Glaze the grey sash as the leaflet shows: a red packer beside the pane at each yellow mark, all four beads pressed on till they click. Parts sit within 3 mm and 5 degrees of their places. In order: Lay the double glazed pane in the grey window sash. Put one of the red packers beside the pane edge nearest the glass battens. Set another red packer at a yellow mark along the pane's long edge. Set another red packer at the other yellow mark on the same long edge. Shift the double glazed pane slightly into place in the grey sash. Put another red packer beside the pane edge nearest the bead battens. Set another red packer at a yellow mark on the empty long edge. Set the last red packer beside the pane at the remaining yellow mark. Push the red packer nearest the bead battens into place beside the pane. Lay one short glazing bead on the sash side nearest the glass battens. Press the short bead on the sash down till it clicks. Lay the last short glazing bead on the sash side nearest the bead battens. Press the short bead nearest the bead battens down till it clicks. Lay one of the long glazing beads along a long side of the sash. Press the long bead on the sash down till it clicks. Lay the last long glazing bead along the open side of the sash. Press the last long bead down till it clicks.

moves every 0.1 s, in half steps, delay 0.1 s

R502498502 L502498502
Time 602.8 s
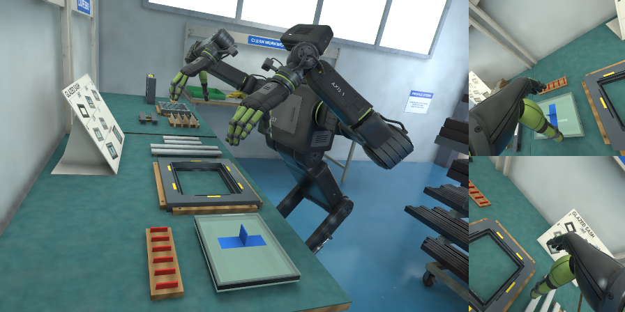C519 R465543510500600500417500444096t515488623i521606624m504606625r487607622l472604602e458514593 L513547429500600500583501556096t515512623i521394624m504394625r487393622l472396602e595541426

hold
Li501500500r500511501l500502501
Li502500500m501500500r500542494l502524507
Li502500500m502500500r502563467l506554496
Lr503548448l507560467
Ll504536455
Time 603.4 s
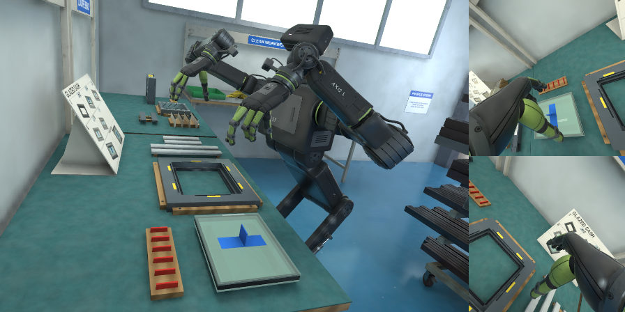C519 R465543510500600500417500444096t515488623i521606624m504606625r487607622l472604602e458514593 L513547429500600500583501556096t515512623i523395624m505394625r489452600l476440604e596541426

Ll501509467
Ll500499486
R499498504 Lt500499500i500501500m500501500r500500495l501499494
R494490509 L500506498500502502500t500488501i500515501m500512500
R489476516498500502500 L502520488497504504500
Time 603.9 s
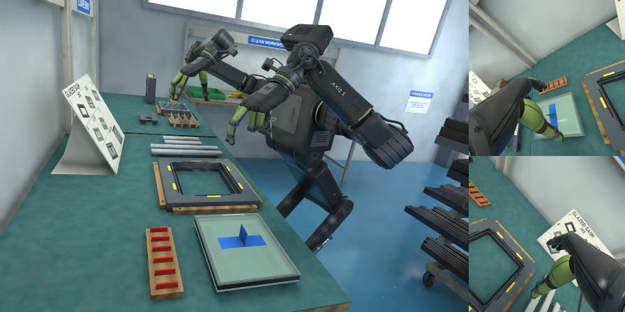C519 R465543511500600500417500444096t515488623i521606624m504606625r487607622l472604602e458514594 L513548428499600500583501555094t515508624i523400625m506398625r490460567l479461560e596541426

R474462530497500504500 L505538472497508506500t500486501i501512500m500512500
R459452547497500506500 L508558459496512509500t500488500i501511500m500512500
R446458561495500507500 L509568451494514511500t500487500i500512500m500512500
R439472568495500507500 L510572449494516511500t500488500i500512500m500512500
R436486571495500507500 L510574449494516511500t500489500i500512500m500512500
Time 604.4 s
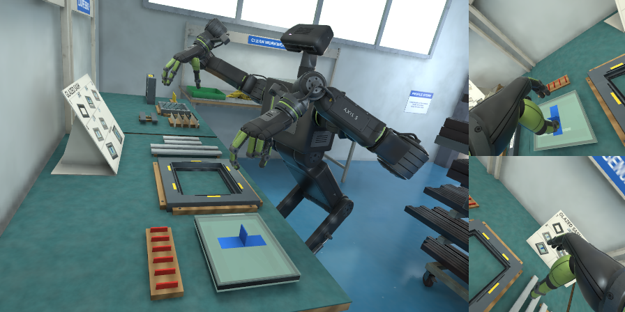C519 R453533523494600496417493444096t515488623i521606624m504606625r487607622l472604602e459515609 L514564416491600496589510545052t515487624i524422625m506418625r490460566l479461559e611548428

R434496571497500506500 L510574447493516513500t500490500i500512500m500512500
R433500573497500506500 L510572449493516513500t500491500i500512500m500512500
R434500571495500507500 L509570451493514513500t500490500i500506500m500511500
R436506569495500507500 L507556461496510509500t500491500i500504500m500505500
R441516566497500507500 L505536472497506506500t500496500m500504500
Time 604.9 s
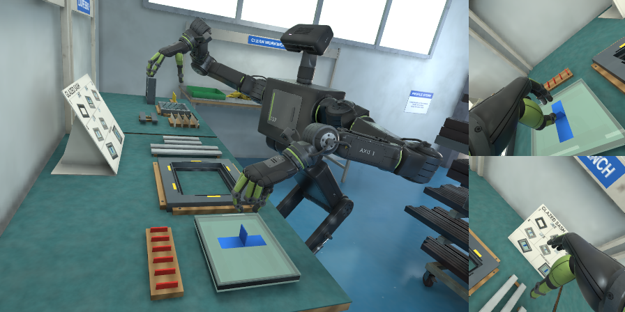C519 R434533542489599492418486444096t515488623i521606624m504606625r487607622l472604602e462524628 L515584402480598493593521532021t515472625i524436626m506436626r490460566l479461559e621550431

R454522552497500506500 L503518486497504504500
R471522535497500504500 L501506496t500494498i499504499m500505498r500499499l500499499
R487514518 Lt500498500i500501500m501500500r500499500l500499500
Ll500500501
R502500500 Lm500498501
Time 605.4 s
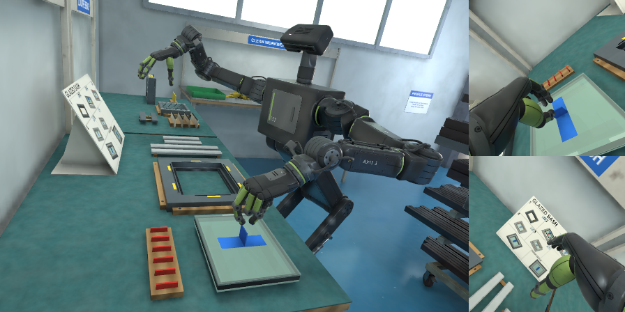C519 R426538550486598490419483444096t515488623i521606624m504606625r487607622l472604602e465529636 L515586400478597493593523530015t515468624i524439625m507438625r490459566l479461559e621551431

Li500499500r500501500
L502498502
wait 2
R504496503 L501496504
hold
L502496502
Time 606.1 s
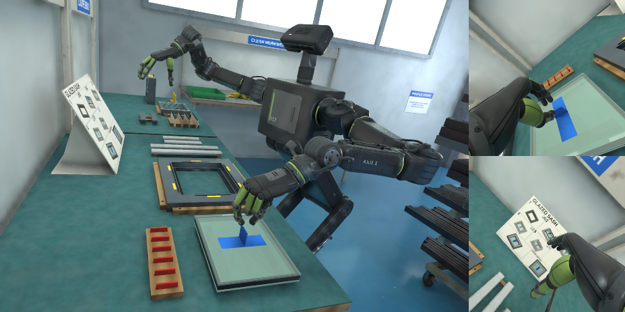C519 R427538550486599490419483444096t515488623i521606624m504606625r487607622l472604602e465529636 L515586400478597493593523530016t515469625i524438625m506438625r490460566l479461560e621551431

hold
hold
L502516500
L502534498
R502498502 L502540498
L500536500
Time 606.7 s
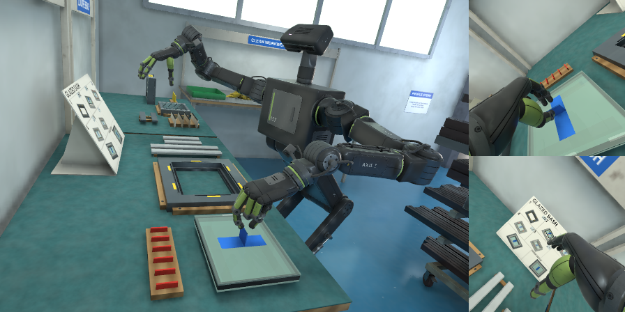C519 R427538550486598490419483444096t515488623i521606624m504606625r487607622l472604602e465529636 L516591400479597493593523530016t515469625i524438625m506438625r490460566l479461560e621552432

L500524500500500500500
L502512500
hold
L502500502
L502498502
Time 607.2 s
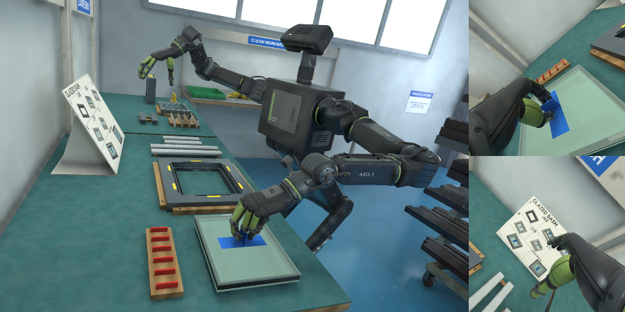C519 R427538550486598490419483444096t515488623i521606624m504606625r487607622l472604602e465529636 L515597400479597493593523530016t515469625i524438625m506438625r490460566l479461560e621553432

hold
Lt500494500i500505500m500505500
hold
Lt500494500i500506500m500506500
Lt500495500i500506500m500506500
Lt500495500i500506500m500506500
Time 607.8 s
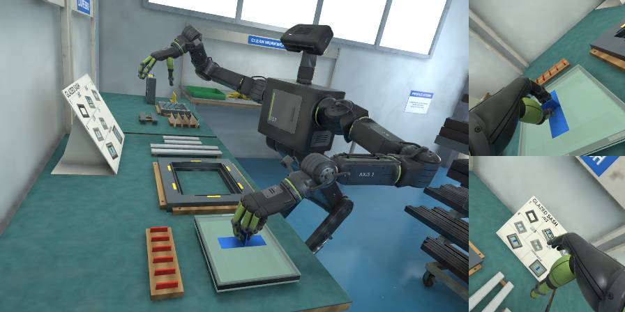C519 R427538550486599490419483444096t515488623i521606624m504606625r487607622l472604602e465529636 L515597400479597493593523530002t515462625i524444626m506444626r490460566l479461560e621553432

Lt500497499i500502499m500502499
Lt502484493i498508496m499508495r500499499l500500498
Lt504469483i496516492m499515490r500500497l500500497
L502496502t506460475i494521489m498520487l501500497
L502490502t506462476r500500497l501499497
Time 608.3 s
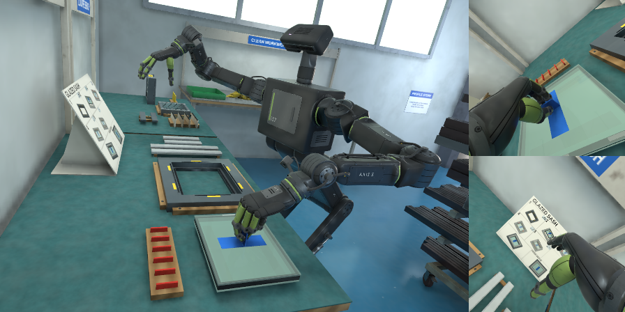C519 R427538550486599490419483444096t515488623i521606624m504606625r487607622l472604602e465529636 L515597400479597493593522530000t515458623i526446625m503446625r490460564l479461557e621553432

L502482500t506463477r500500497
L500470502r500500497l500500498
L500458502r500500497l500500498
L500452502
L499446506r500499497l500499498
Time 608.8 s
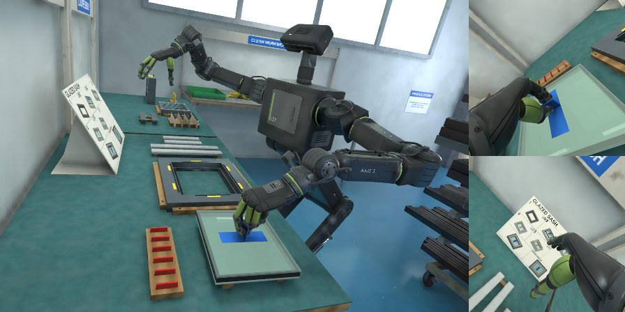C519 R427538550486599490419483444096t515488623i521606624m504606625r487607622l472604602e465529636 L516591400479597493593522530000t516458623i526447625m507446625r491460559l479460554e621552431

L493446527
L484450552
L474460576r499499499l500499499e487496495
L466470595e479498492
Re502496500 L464482603
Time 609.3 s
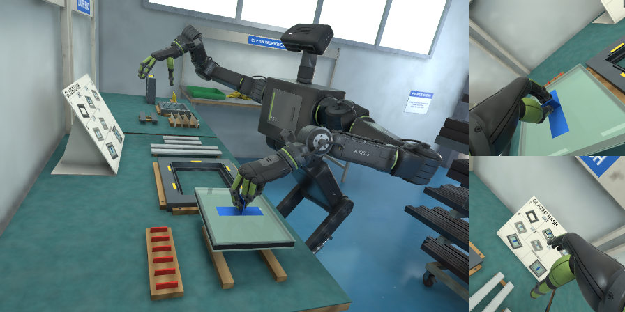C519 R427538550486598490419483444096t515488623i521606624m504606625r487607622l472604602e465529636 L510582415479597493593523530000t516458623i526447625m507446625r490459557l478459552e619550430

L466490606r500499499
L467490602502500500500
L464494603
L465494601
L467492602
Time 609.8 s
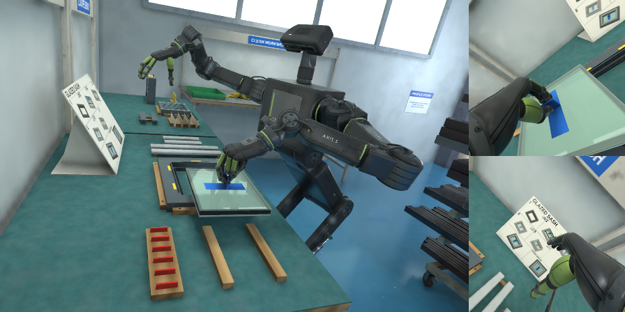C519 R427538550486599490419483444096t515488623i521606624m504606625r487607622l472604602e466528636 L500581443479598493593522530000t516458623i526447625m507446625r490458556l478458551e604556428

L467492602
L466492604
L466494604
L467496602
L468508598
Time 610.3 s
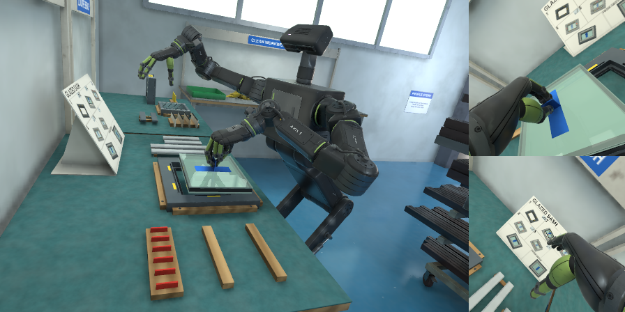C519 R426538550486599490419483444096t515488623i521606624m504606625r487607622l472604602e466528636 L490582471479597493593522530000t516458623i526447625m507446625r490458556l478458551e577564431

L471520588
L482526564500500498500e444520526
L491522537e470514519
L499510514e491508506
L504498503e498502502
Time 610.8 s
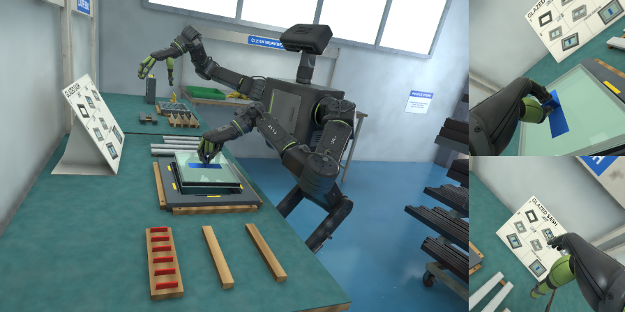C519 R426538551486599490419483444096t515488623i521606624m504606625r487607622l472604602e466528637 L485589486480598493593521530000t516458623i526447625m507446625r490458556l478458551e564569438

L502492500e498500500
Lt506463477i493521489r500499499l500500499e498500500
hold
hold
L504494499500498500500
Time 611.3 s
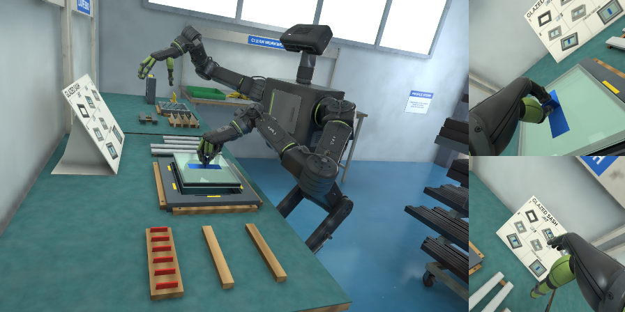C519 R426538551486599490419483444096t515488623i521606624m504606625r487607622l472604602e466528637 L485589486480598494593521530000t516458623i523446625m507447625r490457555l478458551e563570438

L505498497500496498500
L504506499
L504512501
L502514498
L502510498
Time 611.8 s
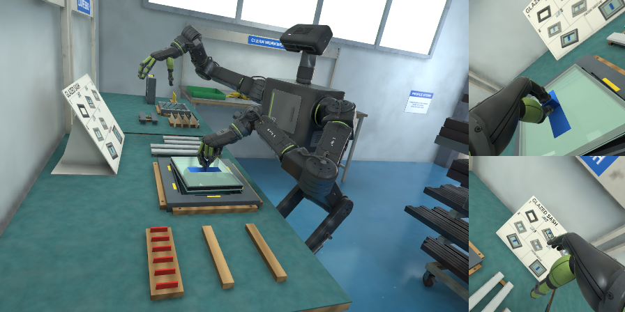C519 R426538551486599490419483444096t515488623i521606624m504606625r487607622l472604602e466528637 L485593486481598493593520532000t516458623i523446625m507447625r490457555l478458551e564572439

L506508501
L507512505
L507516505
L506520503e504504501
L506520503e504504499
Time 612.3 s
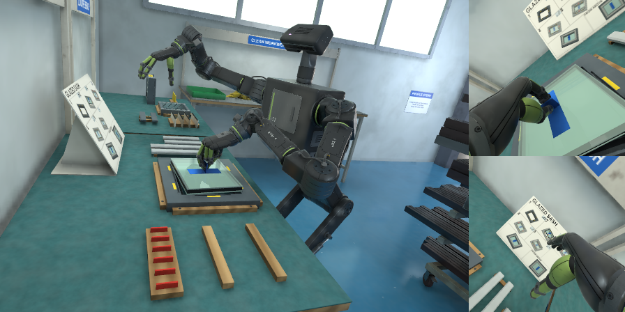C519 R427538551486598490419483444096t515488623i521606624m504606625r487607622l472604602e466528636 L485593486479598493592522532000t516457623i523446625m507446625r490457555l478458551e565573439

Le504506501
hold
Lt505464478
L506520503501502496500
L506522503500510498500
L507526503500516500500
L507528503500512500500t506463477i496522489
